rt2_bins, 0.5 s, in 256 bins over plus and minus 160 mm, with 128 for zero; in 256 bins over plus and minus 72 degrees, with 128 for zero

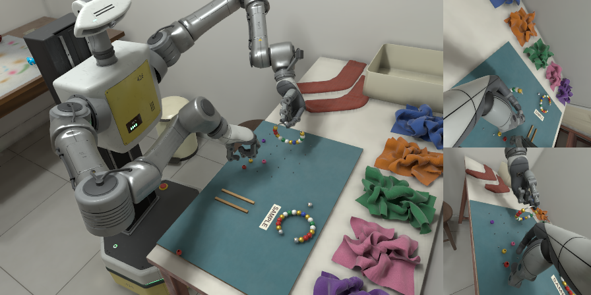R 516 -16 57, 1 1 -100, 80 60 2, 10, tips 17 32 122, 18 70 124, 7 47 80, -11 43 71. L 613 97 139, 1 -98 -21, -58 -17 79, 1, tips 17 -39 134, 17 -63 135, 7 -49 68, -11 -47 60. Camera 888 -717 786, -41 64 -65, 89 45 -11

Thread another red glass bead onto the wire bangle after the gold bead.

0 128 130 98 128 128 128 231 128 128 128 128 128 128 128 128 128 128 128 128 128 128 128 128 128 128 255 128 128 128 128 128 128 128 128 128 128 128 128
